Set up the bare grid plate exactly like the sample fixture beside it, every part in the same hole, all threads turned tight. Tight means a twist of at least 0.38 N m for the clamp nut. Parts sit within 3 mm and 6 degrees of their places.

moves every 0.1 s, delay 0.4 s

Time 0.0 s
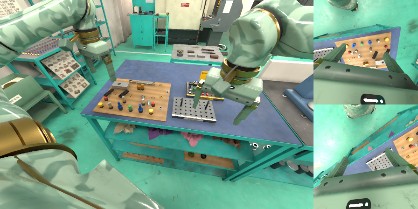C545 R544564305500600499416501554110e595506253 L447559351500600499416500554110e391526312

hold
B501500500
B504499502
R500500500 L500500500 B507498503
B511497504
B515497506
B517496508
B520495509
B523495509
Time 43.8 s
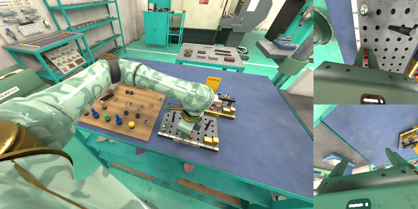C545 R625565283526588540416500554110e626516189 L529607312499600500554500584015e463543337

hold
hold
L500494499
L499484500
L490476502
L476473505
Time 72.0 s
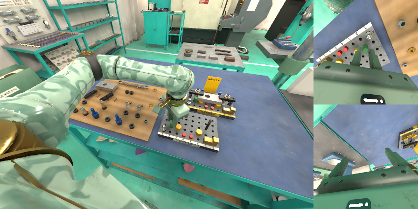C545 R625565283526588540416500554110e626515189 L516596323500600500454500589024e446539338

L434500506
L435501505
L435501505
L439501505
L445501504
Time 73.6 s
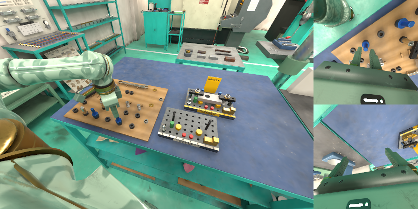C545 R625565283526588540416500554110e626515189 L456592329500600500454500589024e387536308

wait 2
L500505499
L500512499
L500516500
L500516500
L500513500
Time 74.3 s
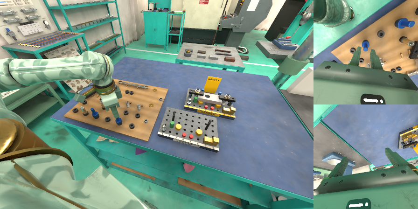C545 R625565283526588540416500554110e626515189 L456593329500600500454500589028e387536308

L499509499
L499504499
hold
hold
L500500500500500500472
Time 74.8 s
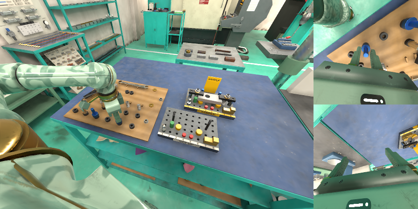C545 R625565283526588540416500554110e626515189 L456600329500600500454500589028e388537309

hold
hold
hold
hold
hold
L500489500
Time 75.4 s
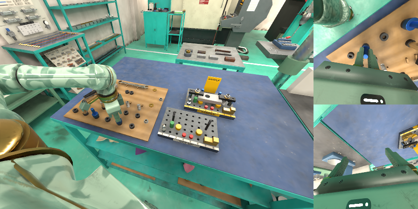C545 R625565283526588540416500554110e626515189 L456601329500600500454500589013e387537309

L501477500
L504465499
L510456499
L523454500
L537459500e534490535
L550474500e547489541
L558488500e555490540
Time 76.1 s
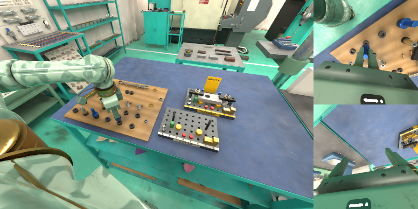C545 R625565283526588540416500554110e626515189 L458589329500600500454500589013e389535310

L561498499
L561502499
L561504499
L562504499
L561504499
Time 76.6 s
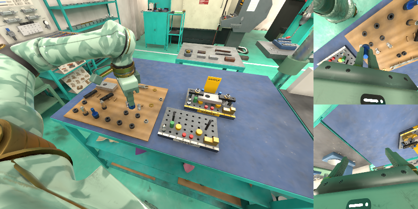C545 R625565283526588540416500554110e626515189 L482575329499600500454500589013e415531330

L561504499
L561505499
L560507499e559509495
L557515499
L551524499
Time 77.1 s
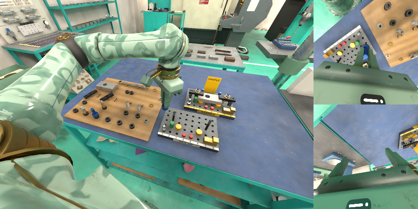C545 R625565283526588540416500554110e626515189 L515577329499600500454500589013e448529338

L537532499
L523534500
L511528500
L504520500
L501510500
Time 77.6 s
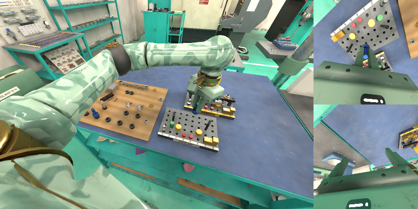C545 R625565283526588540416500554110e626516189 L546586329499600500454500589013e476538333

hold
L499500500
hold
hold
hold
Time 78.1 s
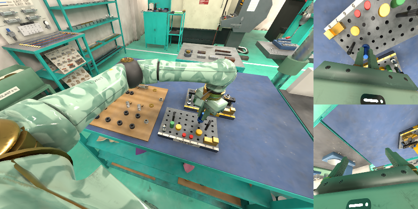C545 R625565283526588540416500554110e626516189 L551598329500600500454500589013e479544332

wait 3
L499500500
L499502500
L500503500
L500503500
L499503499
L499503499
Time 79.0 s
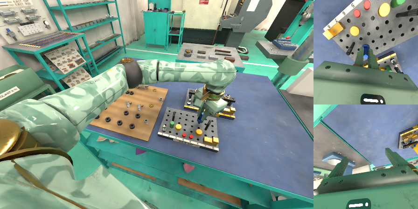C545 R625565283526588540416500554110e626516189 L550598329500600500454500589013e478544332

hold
L500500500
hold
hold
L499503499
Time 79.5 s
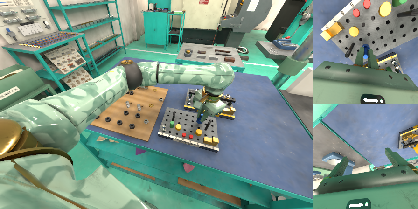C545 R625565283526588540416500554110e626516189 L550600329500600500454500589013e478546332

L499506499
L500505500
hold
hold
hold
L499500499500500501515
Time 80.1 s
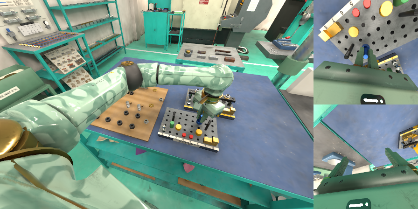C545 R625565283526588540416500554110e626516189 L550602329500600500454500589013e478547332

hold
L500500500500500500500
L500500500
L499494500
L499483500
L496471500
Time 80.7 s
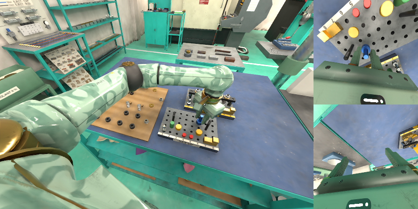C545 R625565283526588540416500554110e626516189 L550603329499600500454499589028e479547331

L490463500
L474468501
L454484503e456492514
L441496505e443501513
L437500506
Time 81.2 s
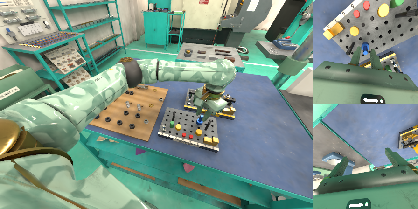C545 R625565283526588540416500554110e626516189 L549594329500600500454500589028e477539333

L437500505
L436502504
L437502504
L437501504
L437501504
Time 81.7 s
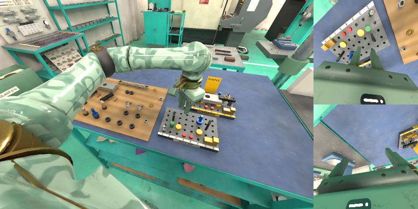C545 R625565283526588540416500554110e626516189 L522587331501600501454500589028e447537338

L436501504
L436501505
L437501505
L437501504
L436502504
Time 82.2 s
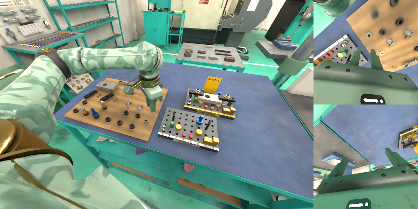C545 R625565283526588540416500554110e626516189 L487588334501600500454500589028e412537329

L436501505
L437501505
L442501504
L449502503
L462505502
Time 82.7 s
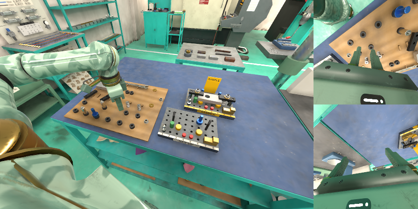C545 R625565283526588540416500554110e626516189 L453588337500600500454500589028e385535305

L477510502e493503484
L489510501
hold
hold
L500500499
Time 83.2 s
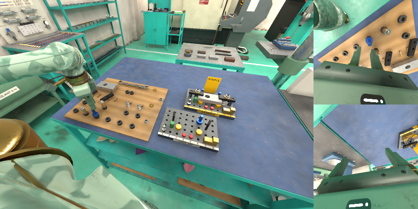C545 R625565283526588540416500554110e626516189 L427590339500600500454500589028e376533288

hold
hold
hold
hold
hold
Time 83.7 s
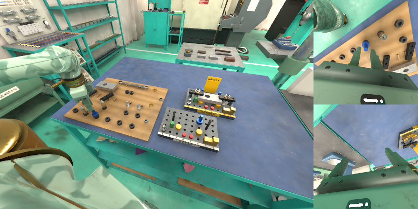C545 R625565283526588540416500554110e626515189 L425592339500600500454500589028e375533287

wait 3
L500505500
L500512501
L499516501500500499500
L499516500
L500513499
L500509499
L500505500
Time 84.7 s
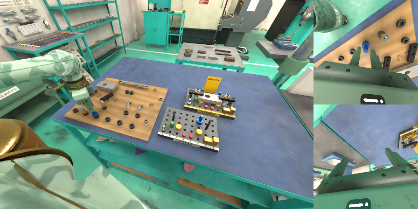C545 R625565283526588540416500554110e626515189 L425596339500600500454500589028e375533288

hold
hold
hold
L499499499500500500472
hold
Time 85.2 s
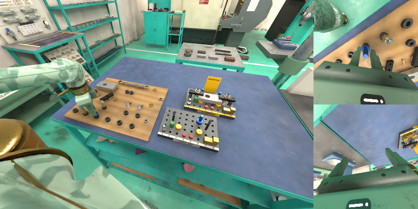C545 R625565283526588540416500554110e626515189 L425601339500600500454500589028e376533288

hold
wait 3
L500488500
L501475500
L507462499
L516456499e505499512
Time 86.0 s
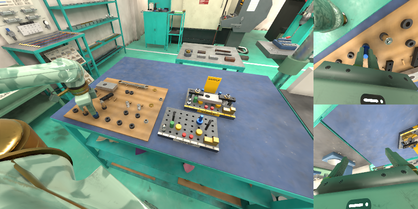C545 R625565283526588540416500554110e626515189 L425601339500600500454500589013e376533288

L537469499e512504529
L556485499
L565494498
L566495498
L566496497
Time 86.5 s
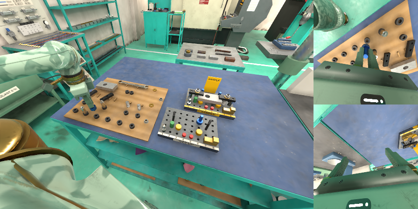C545 R625565283526588540416500554110e626516189 L431585339500600500454500589013e378533293

L566496497
L566495498
L566495498
L566495497
L565496497
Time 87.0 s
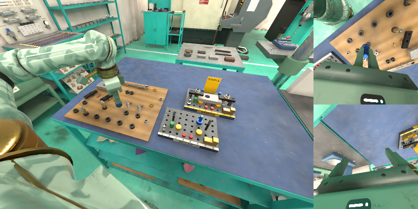C545 R625565283526588540416500554110e626516189 L470581338500600500454500589013e401537322

L565496498
L564497498
L562504498
L554514498
L535528499e532523498
